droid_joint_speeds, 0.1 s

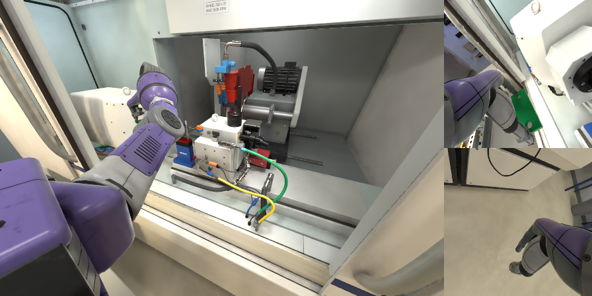R joints -26 11 12 86 -5 -51 33, 61 -371 640, -48 4 -88, 68 -62 -39, 13, tips 14 27 125, 15 67 125, 6 43 74, -10 40 66. L joints 90 34 45 41 -73 -87 42, 374 723 1209, -2 2 -100, 34 -94 -3, 60, tips 14 6 124, 15 -94 126, 7 -45 63, -10 -43 56. Torso joints 538. Base. Head 37 31. Camera 79 56 1456, 68 52 -52, 60 -80 0

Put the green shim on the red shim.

[0.00, 0.00, 0.00, 0.00, -0.01, -0.01, 0.00, 0.87, 0.000, 0.000, 0.000, 0.000, 0.000, 0.000, 0.000, 0.000, 0.000, 0.000, 0.000, 0.000, 0.01, 0.01, 0.00, -0.03, 0.00, 0.01, 0.02, 0.53, 0.000, 0.000, 0.000, 0.000, 0.000, 0.000, 0.000, 0.000, 0.000, 0.000, 0.000, 0.000, 0.000, 0.205, 0.028, -0.32, 0.00, 0.00]
